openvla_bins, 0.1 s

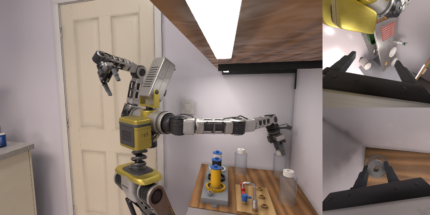R 712 264 1285, 36 92 13, 3 13 -99, 42. L -249 -110 1125, 47 81 -36, 50 -58 -65, 110. Base. Camera 586, -2 -99 -12

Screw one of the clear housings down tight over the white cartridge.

128 123 128 128 126 128 82 128 128 128 128 128 128 255 128 128 128
